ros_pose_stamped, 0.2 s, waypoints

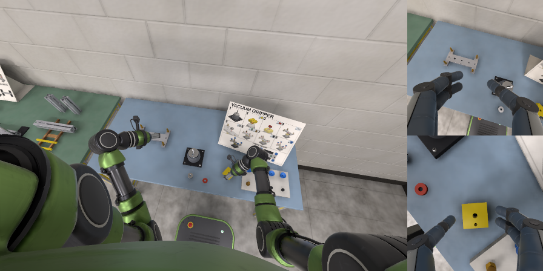R 440 -82 54, 17 26 -95, 84 -55 0, 71, tips 0 -45 146, 12 44 146, -12 44 146. L 442 330 332, 60 13 -79, 20 -98 0, 43, tips 0 30 145, 12 -30 147, -12 -30 147. Base. Camera 100 13 969, 51 9 -85, 18 -98 0
right_pose: {position: {x: 0.4398, y: -0.0821, z: 0.0536}, orientation: {x: -0.869, y: -0.469, z: -0.139, w: 0.075}}
right_gripper: {position: 0.0711}
right_thumb: {thumb_x: 0.0000, thumb_y: -0.0446, thumb_z: 0.1457}
right_index: {index_x: 0.0115, index_y: 0.0436, index_z: 0.1465}
right_middle: {middle_x: -0.0115, middle_y: 0.0436, middle_z: 0.1465}
left_pose: {position: {x: 0.4419, y: 0.3305, z: 0.3316}, orientation: {x: -0.942, y: -0.095, z: -0.320, w: 0.035}}
left_gripper: {position: 0.0430}
left_thumb: {thumb_x: 0.0000, thumb_y: 0.0304, thumb_z: 0.1451}
left_index: {index_x: 0.0115, index_y: -0.0297, index_z: 0.1466}
left_middle: {middle_x: -0.0115, middle_y: -0.0297, middle_z: 0.1466}
base: {forward: 0.0000, left: 0.0000, turn_left: 0.000}

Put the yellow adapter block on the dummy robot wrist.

right_pose: {position: {x: 0.4396, y: -0.0811, z: 0.0310}, orientation: {x: -0.871, y: -0.466, z: -0.139, w: 0.074}}
right_gripper: {position: 0.0717}
right_thumb: {thumb_x: 0.0000, thumb_y: -0.0448, thumb_z: 0.1457}
right_index: {index_x: 0.0115, index_y: 0.0440, index_z: 0.1465}
right_middle: {middle_x: -0.0115, middle_y: 0.0440, middle_z: 0.1465}
left_pose: {position: {x: 0.4421, y: 0.3306, z: 0.3315}, orientation: {x: -0.942, y: -0.095, z: -0.320, w: 0.035}}
left_gripper: {position: 0.0436}
left_thumb: {thumb_x: 0.0000, thumb_y: 0.0307, thumb_z: 0.1451}
left_index: {index_x: 0.0115, index_y: -0.0301, index_z: 0.1466}
left_middle: {middle_x: -0.0115, middle_y: -0.0301, middle_z: 0.1466}
base: {forward: 0.0002, left: -0.0001, turn_left: 0.000}
